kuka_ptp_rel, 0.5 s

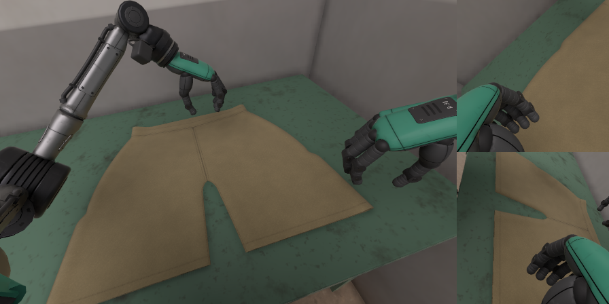R joints 80 56 -52 114 109 -83 -39, 440 -124 933, 0 0 -100, -8 100 0, 45, tips 15 17 124, 21 76 125, 4 77 125, -13 77 122, -28 79 109. L joints 68 45 -27 90 83 -92 -31, 577 233 933, 0 0 -100, -49 87 0, 45, tips 15 -17 124, 21 -77 125, 4 -77 125, -12 -77 122, -28 -79 109. Torso joints 160. Base. Head 18 32. Camera 187 28 1202, 66 26 -70, 30 -95 -7

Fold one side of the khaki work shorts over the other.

R: PTP_REL {A1 0.56, A2 -5.94, A3 -1.26, A4 -8.54, A5 1.22, A6 -5.91, A7 -11.97}
R: GRIP(40.3)
R: SET_thumb({thumb_x 0.0, thumb_y 2.4, thumb_z -0.1})
R: SET_index({index_x 0.0, index_y -2.1, index_z 0.0})
R: SET_middle({middle_x 0.0, middle_y -2.0, middle_z 0.0})
R: SET_ring({ring_x 0.0, ring_y -1.1, ring_z 0.0})
R: SET_little({little_x 0.0, little_y -1.2, little_z 0.0})
L: PTP_REL {A1 7.74, A2 -9.10, A3 -6.04, A4 -13.99, A5 -9.42, A6 5.27, A7 -6.14}
